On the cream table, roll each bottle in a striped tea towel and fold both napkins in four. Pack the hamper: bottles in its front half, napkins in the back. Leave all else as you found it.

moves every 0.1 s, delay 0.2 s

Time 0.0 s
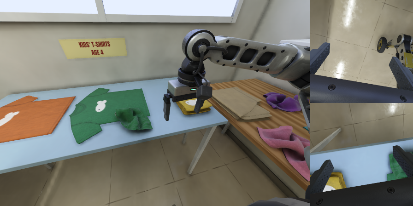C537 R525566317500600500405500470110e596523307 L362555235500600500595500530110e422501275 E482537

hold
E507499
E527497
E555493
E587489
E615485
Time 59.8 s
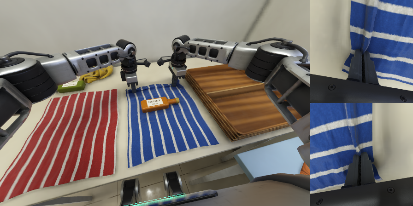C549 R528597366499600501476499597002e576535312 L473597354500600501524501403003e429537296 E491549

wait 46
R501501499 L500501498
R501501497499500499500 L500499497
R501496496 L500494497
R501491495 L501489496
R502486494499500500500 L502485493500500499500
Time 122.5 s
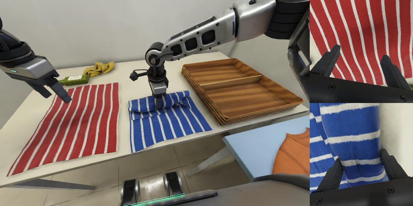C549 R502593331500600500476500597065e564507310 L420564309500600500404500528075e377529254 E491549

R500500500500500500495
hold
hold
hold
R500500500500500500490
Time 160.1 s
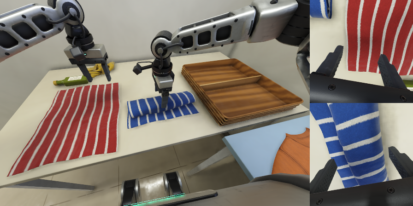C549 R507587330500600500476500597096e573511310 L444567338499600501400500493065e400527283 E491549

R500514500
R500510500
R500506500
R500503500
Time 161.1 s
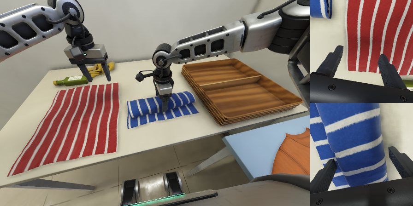C549 R508594331500600500476500597096e572514311 L444567338499600500400500493065e400527283 E491549

hold
R500500500500500500483
hold
hold
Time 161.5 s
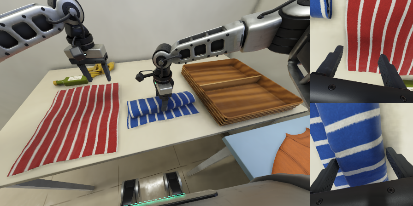C549 R508594331500600500476500597070e572514311 L444567338499600500400500493065e400527283 E491549

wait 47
R500500500500500500490
hold
hold
hold
R500500500500500500490
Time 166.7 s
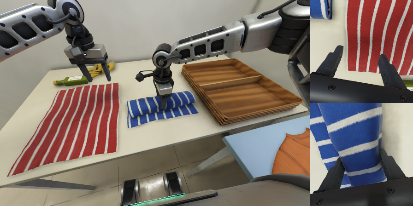C549 R508594331500600500476500597061e572514311 L444567338499600500400500493065e400527283 E491549

R500500500500500500490
R500500500500500500490
R500500500500500500490
R500500500500500500490
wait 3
R500499500501500500500
R500499500504500501500
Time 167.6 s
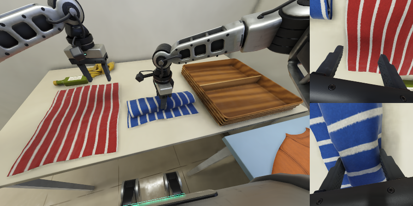C549 R508594331500600500476500597059e572514311 L444567338499600500400500493065e400527283 E491549

R499498500507500502500
R500496501509501503500
R500496501512501503500
R500496501514500503500 L500500500500501500500
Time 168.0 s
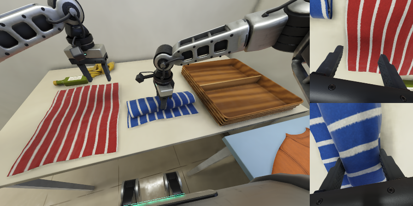C549 R508593331498600510476490597059e574512310 L444567338500600500400500493065e400527283 E491549

R500496500514500503500 L502500500500502499500
R500495500514500504500 L504500501499504499500
R500496500514500504500 L506499502498507499500
R500496500514500503500 L508499503498509499503
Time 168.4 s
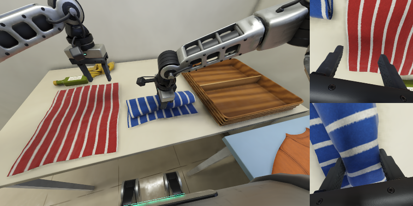C549 R508591331493595531477469592059e577509308 L445567338500600500400500496065e401527283 E491549

R500497499514500503500 L510499503498512498500
R500497499514500504500 L513499503498514498500
R500497499514500504500e499501501 L513498504498514498500
R500497499514500503500 L513498504498514498505
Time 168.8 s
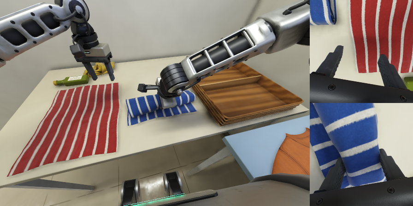C549 R508590331488586550480449583059e578509308 L449567340502600496401503514065e405527286 E491549

R500497499514500503500 L513499503498515498500e512495507
R501498499514500504500 L513499503498515498500e511491505
R500498499515499504500 L513498504498514498500e512493505
R500499499515500504500 L512498504497514498500
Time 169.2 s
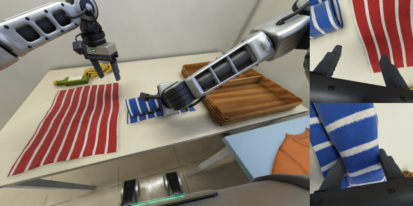C549 R508589330484573567483431571059e576512309 L455566341504600492407507535070e410525289 E491549

R500499500514500504500 L512498504497514498500
R500499499514500503500e484510506 L513498504498514497503
R499500498513500503500e462486505 L513498503498515497500
R498500499511500503500e440466500 L512499503498515498504
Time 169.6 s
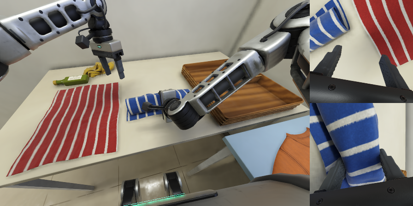C549 R508589330480556581487417554060e572518312 L461565343505599487417512554070e417524292 E491549

R500498501508500502500e448471495 L512500503497514498500
R501498501505501501500e467485495 L514500502497514498500
L517502500497514497500
L518504498497513496500
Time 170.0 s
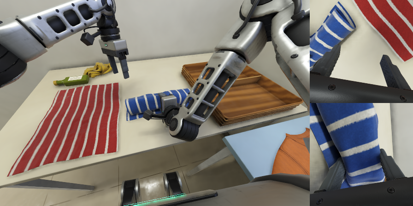C549 R508589330479545587489410543060e552507311 L467565344505598481432517571074e425524295 E491549

L521508495496512496500
L525511491495512495500
L526513490494512495500
L526513490495511495500
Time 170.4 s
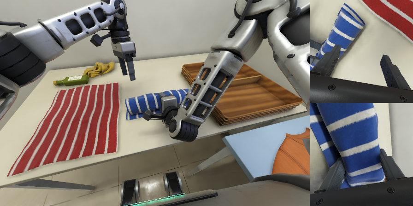C549 R508589330479544587489410543060e551507311 L476568342507596474448526581074e432526297 E491549

L526513489495511494500
L525513489495511494500
L525513490495511495500
L524515489495510495500
